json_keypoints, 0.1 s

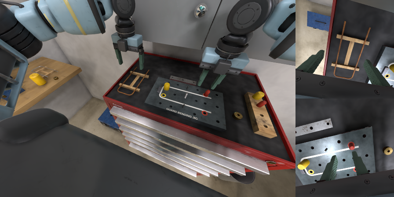R 534 -79 85, 1 0 -100, -2 -100 0, 37. L 546 256 87, 0 0 -100, -2 -100 0, 100. Base. Camera 186 28 342, 59 23 -77, 37 -93 0
{"right": {"points": [531.8, -79.0, 204.9, 534.0, -50.1, 84.9, 533.1, -107.6, 84.8]}, "left": {"points": [546.3, 256.4, 207.3, 545.5, 196.2, 87.4, 547.5, 316.2, 87.2]}, "base": [0.0, 0.0, 0.000]}

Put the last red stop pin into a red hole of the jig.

{"right": {"points": [538.5, -131.2, 203.9, 539.8, -102.6, 83.8, 538.9, -160.1, 83.9]}, "left": {"points": [546.4, 256.2, 207.4, 545.6, 196.1, 87.4, 547.6, 316.1, 87.4]}}
